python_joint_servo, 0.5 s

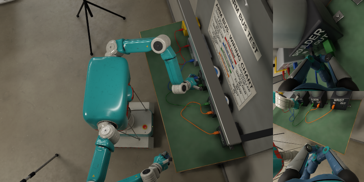R joints 107 122 -94 123 -42 54 -67, 386 -367 182, 43 61 -67, -2 -74 -68, 19, tips 0 9 110, -18 0 73, 0 41 123, 13 0 96. L joints 119 22 -118 88 -104 78 24, 580 128 32, 59 49 -64, 47 -85 -23, 10, tips 0 -9 111, -17 0 74, 0 -32 124, 13 0 96. Torso joints 333. Base. Camera 391 -515 1577, -13 34 -93, 99 4 -12
right.servo_j([1.868, 2.126, -1.636, 2.142, -0.726, 0.946, -1.168])
right.gripper.move(0.019)
right.move_thumb(0.000, 0.009, 0.110)
right.move_index(-0.018, 0.000, 0.073)
right.move_middle(0.000, 0.041, 0.123)
right.move_ring(0.013, 0.000, 0.096)
left.servo_j([2.072, 0.383, -2.063, 1.532, -1.811, 1.367, 0.415])
left.gripper.move(0.010)
left.move_thumb(0.000, -0.009, 0.111)
left.move_index(-0.017, 0.000, 0.074)
left.move_middle(0.000, -0.032, 0.124)
left.move_ring(0.013, 0.000, 0.096)
torso.move(0.333)
base.move(0.000, 0.000, 0.000)

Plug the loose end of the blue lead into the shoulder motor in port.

right.gripper.move(0.004)
right.move_thumb(0.000, 0.023, 0.092)
right.move_index(-0.017, 0.000, 0.080)
right.move_ring(0.014, 0.000, 0.097)
left.servo_j([2.075, 0.381, -2.059, 1.540, -1.805, 1.376, 0.422])
left.gripper.move(0.000)
left.move_thumb(0.000, -0.025, 0.089)
left.move_index(-0.017, 0.000, 0.080)
left.move_middle(0.000, -0.023, 0.121)
left.move_ring(0.014, 0.000, 0.097)
